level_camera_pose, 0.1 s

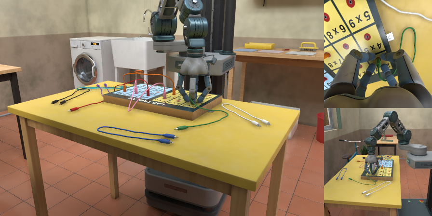R 120 293 1031, 0 100 0, -20 0 -98, 29, tips 0 -23 158, 23 0 158, 0 25 158, -23 0 157. Base. Camera 349, 0 31 95, 100 1 0
R530573508500600500480500402029t500500500i500500500m500500500r500500500 B500500500

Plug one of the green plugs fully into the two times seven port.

R530572508500600500480500402014t500505500i495500500m500489500r504500500
